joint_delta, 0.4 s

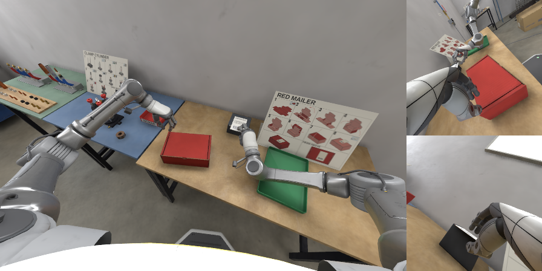R joints 40 45 -87 91 -60 -65 130, 661 -140 80, 81 12 -57, 56 8 82, 28, tips 15 29 134, 26 73 136, 7 73 135, -11 43 71. L joints 37 50 -28 101 92 -82 -49, 604 246 141, 0 -2 -100, 0 100 -2, 20, tips 16 -32 134, 25 -68 135, 7 -69 135, -11 -43 71. Torso joints 776. Base. Head 6 50. Camera 132 9 670, 64 7 -77, 11 -99 0

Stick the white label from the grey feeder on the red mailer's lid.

R522493495464505522525502t500499500i500501500m500501500r500500500 L500500500501500500500499t500500500i500500500r500500501 B500500500
